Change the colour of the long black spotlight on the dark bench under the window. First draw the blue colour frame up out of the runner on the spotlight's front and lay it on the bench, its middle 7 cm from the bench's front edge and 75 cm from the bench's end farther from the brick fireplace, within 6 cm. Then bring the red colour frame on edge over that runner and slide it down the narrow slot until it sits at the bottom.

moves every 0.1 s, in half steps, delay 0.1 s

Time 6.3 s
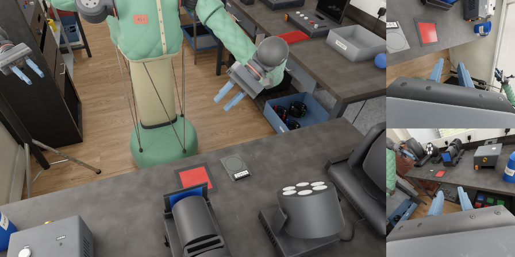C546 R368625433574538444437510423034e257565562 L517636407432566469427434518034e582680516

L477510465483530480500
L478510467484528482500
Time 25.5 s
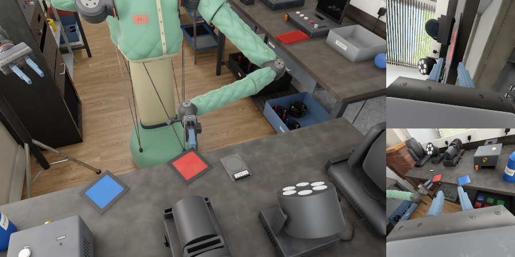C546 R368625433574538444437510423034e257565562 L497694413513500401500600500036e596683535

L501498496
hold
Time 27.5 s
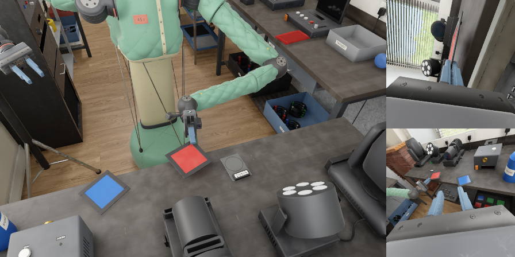C546 R368625433574538444437510423034e257565562 L497685411511503401498600503003e598678533

L499472470521516515500
L501464464527520517500
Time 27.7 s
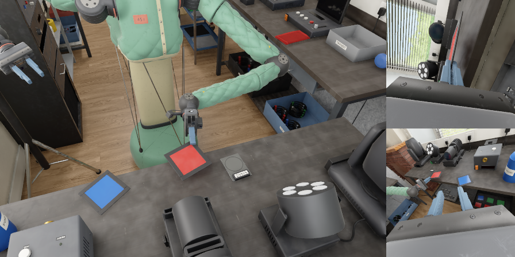C546 R368625433574538444437510423034e257565562 L497683409507509401495599509003e598676532

L502460463528520516500
L503460461530518517500e518418468
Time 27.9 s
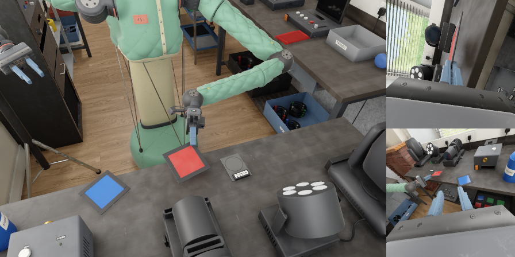C546 R368625433574538444437510423034e257565562 L497678403497522402489597522003e602667529

L505460460531516515500
L508458460533514514500
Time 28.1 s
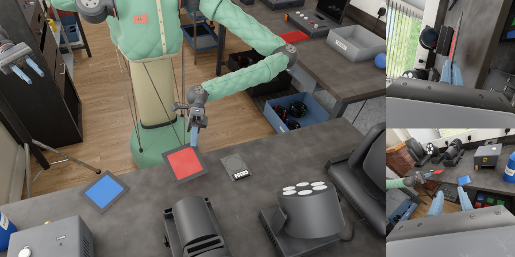C546 R368625433574538444437510423034e257565562 L497675399489532406485593534003e604657526

L509458458535512514500
L510456456535512514500
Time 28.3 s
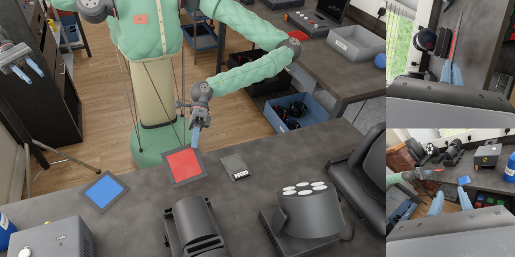C546 R368625433574538444437510423034e257565562 L498672395485541410483589543003e605653525

L510458456534510512500
L510456454537508512500
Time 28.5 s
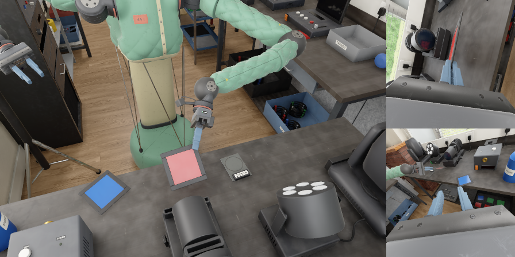C546 R368625433574538444437510423034e257565562 L499666389478553418481580557003e605638519

L509460455537506512500
L507458454537504512500
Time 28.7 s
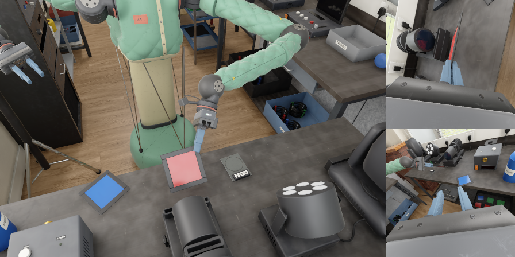C546 R368625433574538444437510423034e257565562 L500663385475561425479572566003e604634517

L509460455537504512500
L508460452537502512500
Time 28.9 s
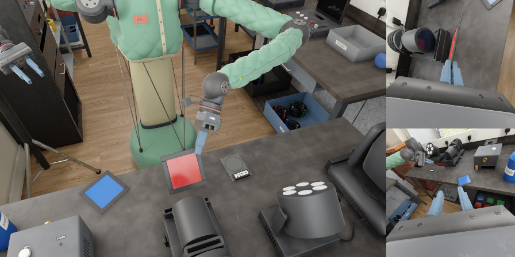C546 R368625433574538444437510423034e257565562 L500658378470571437477559577003e599624510

L508460452538502513500
L507464451538500513500
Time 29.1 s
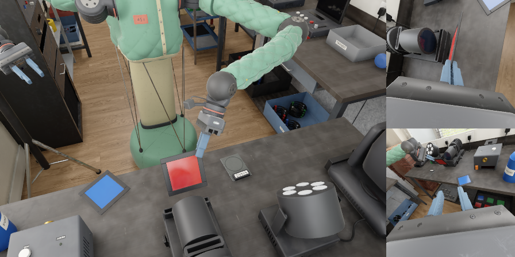C546 R368625433574538444437510423034e257565562 L501655373466578448476546585003e594621504

L507464451535498514500
L504466451535498514500
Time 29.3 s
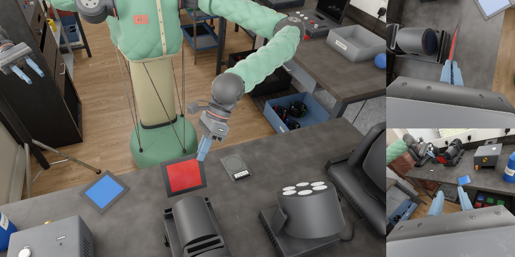C546 R368625433574538444437510423034e257565562 L502651367462583458473533590003e588619498

L505466450535498514500
L507470451534496512500e410478430
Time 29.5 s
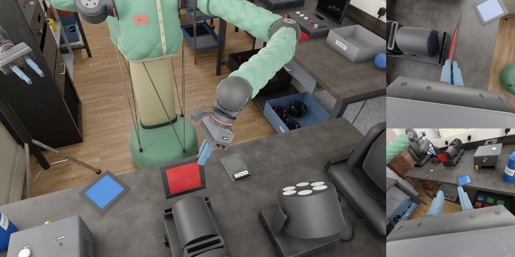C546 R368625433574538444437510423034e257565562 L502648361458585470472519594003e580618492

L507474454529496511500
L507484457522498508500
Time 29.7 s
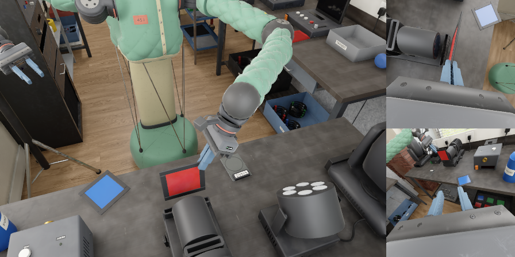C546 R368625433574538444437510423034e257565563 L503646356454587479470507595003e572615486

L511496462512498505500
L510502472504498501500
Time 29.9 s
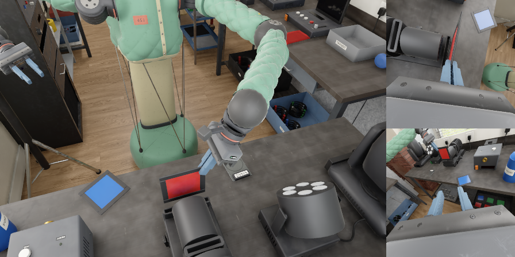C546 R368625433574538444437510423034e257565563 L504646352453587484469501595003e566614482

L508502484
hold
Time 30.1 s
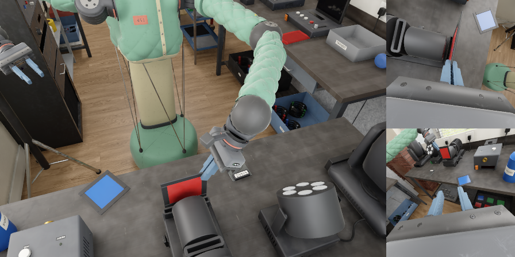C546 R368625433574538444437510423034e257565563 L504646350453587484469500595003e564614481

hold
hold
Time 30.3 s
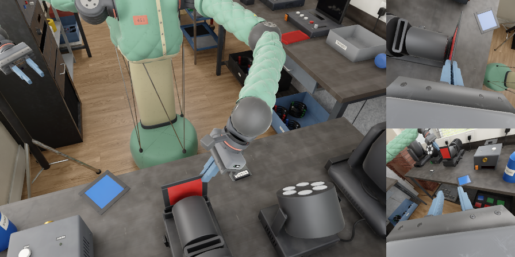C546 R368625433574538444437510423034e257565563 L505646349453587484469501595003e563614480

hold
L502500501
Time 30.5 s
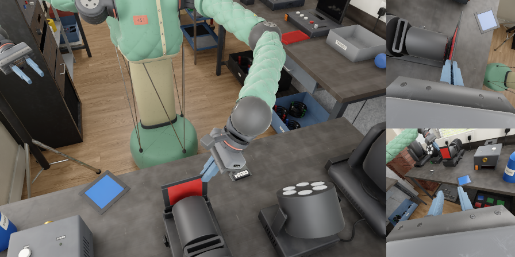C546 R368625433574538444437510423034e257565563 L504646349453587484469501595003e563614480

L502502501
L503508503500500503500
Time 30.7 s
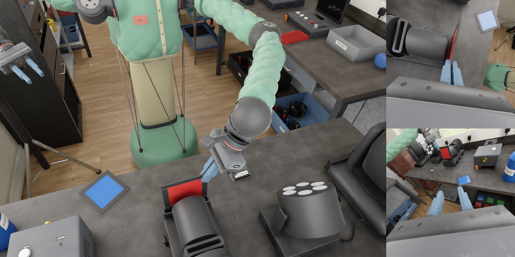C546 R368625433574538444437510423034e257565563 L504647349453587484469501595003e563614480

L502514504
L502520504
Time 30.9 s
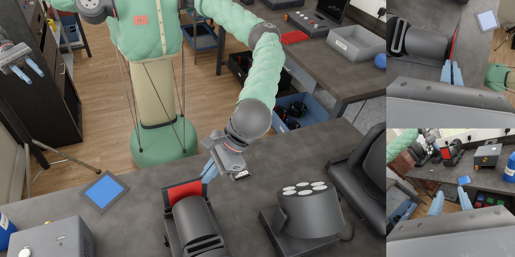C546 R368625433574538444437510423034e257565563 L505648349452587484469500595003e562615480

L500524503
L502528504
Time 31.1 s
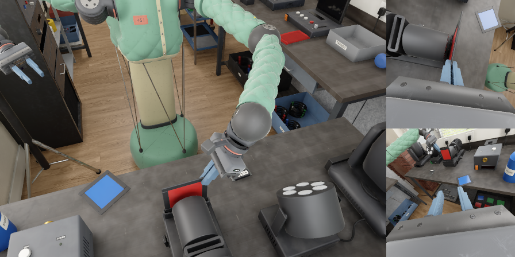C546 R368625433574538444437510423034e257565563 L505651349452586484469500595003e563618480

L502530504e482514490
L502522504
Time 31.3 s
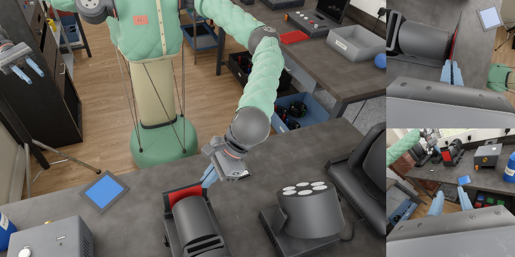C546 R368625433574538444437510423034e257565563 L505655349452586484469500595003e563619480

L500514503
hold
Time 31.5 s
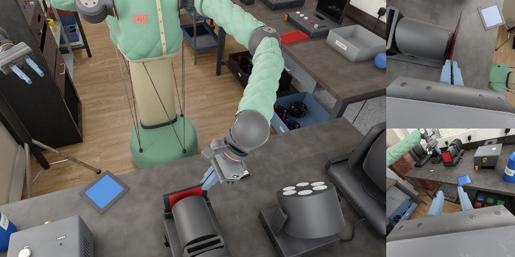C546 R368625433574538444437510423034e257565562 L505657349452586484469500595003e563620480

L500500503
hold
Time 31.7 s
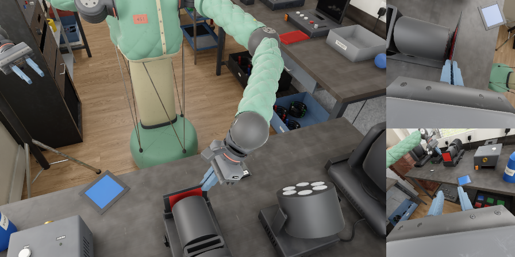C546 R368625433574537444437510423034e257565562 L505657349452587484469500595003e563620480

hold
L502500504500502500527
hold
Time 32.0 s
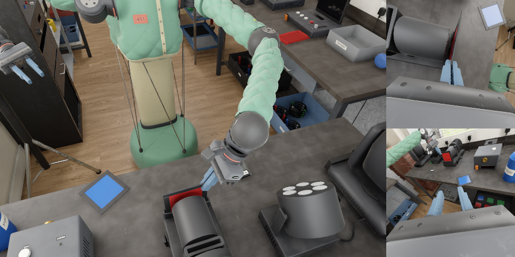C546 R368625433574538444437510423034e257565562 L505657349452587485470500595003e563620480

L502500504500500500500
hold
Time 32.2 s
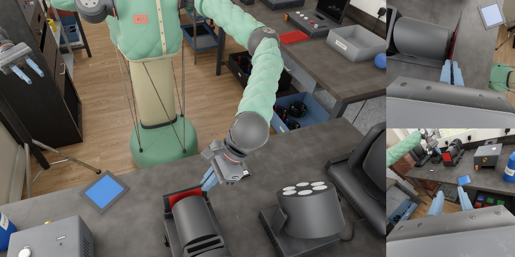C546 R368625433574538444437510423034e257565562 L505658349452587485470500595026e563620480

hold
hold
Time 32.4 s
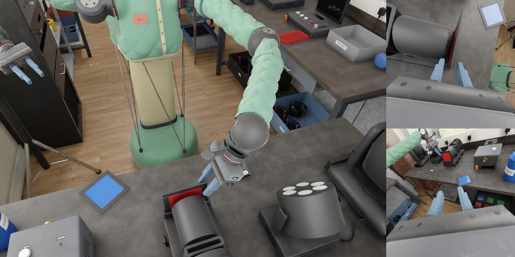C546 R368625433574538444437510423034e257565562 L505658349452587485470500595030e563620480

L500490503500500500514
L500478503
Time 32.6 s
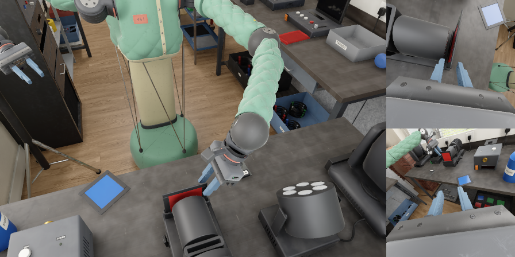C546 R368625433574538444437510423034e257565562 L505657349452587485470500595040e563620480

L500460503
L502438504
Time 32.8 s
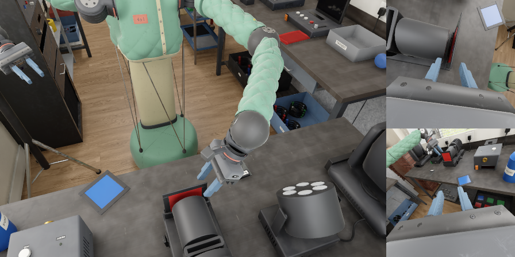C546 R368625433574538444437510423034e257565563 L505654349452587485470500595044e562618480

L500426510
Re500504482 L497422523e497462497
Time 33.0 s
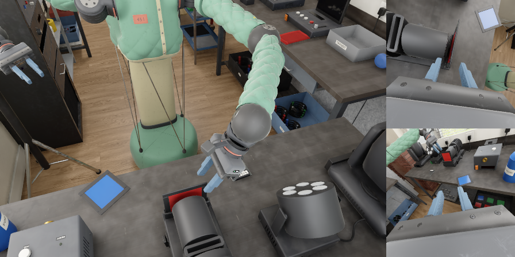C546 R368625433574538444437510423034e257565563 L505648349452587485469500595044e562617480

L489434545
L481442567
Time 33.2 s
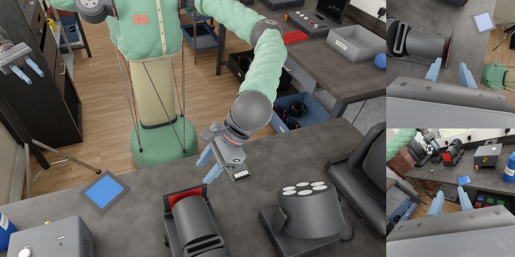C546 R368625433574537444437510423034e257565563 L503639353453587485469500595044e566611482

L478458580
L477472582e544498529
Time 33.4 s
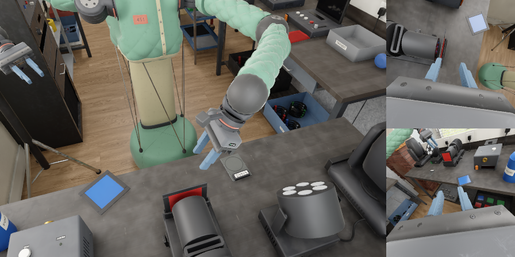C546 R368625433574537444437510423034e257565563 L501635361453587484469500595044e573610486

L483484561
L493492531
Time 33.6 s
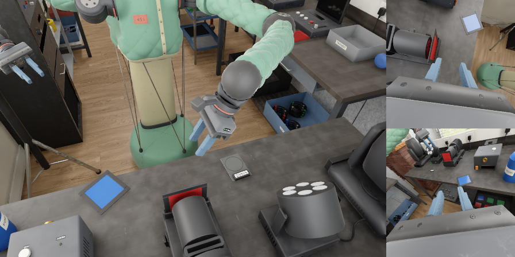C546 R368625434574537444437510423034e257565563 L499633368453587484469500595044e578609490

L497498510
hold
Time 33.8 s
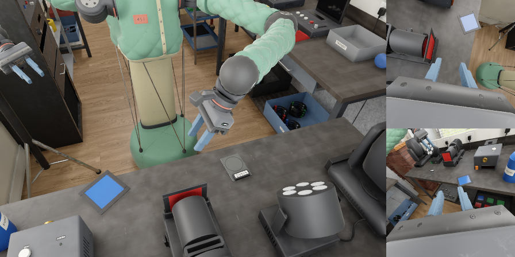C546 R368625433574537444437510423034e257565562 L498633369453587485469500595044e578610490

hold
hold
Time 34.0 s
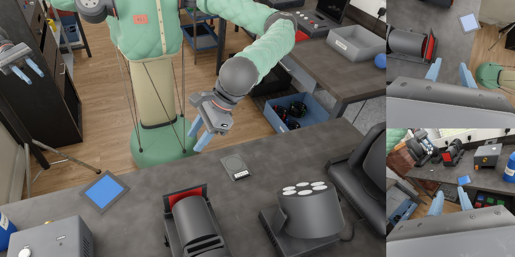C546 R368625433574538444437510423034e257565562 L498633369453587485469500595044e578610490

hold
hold
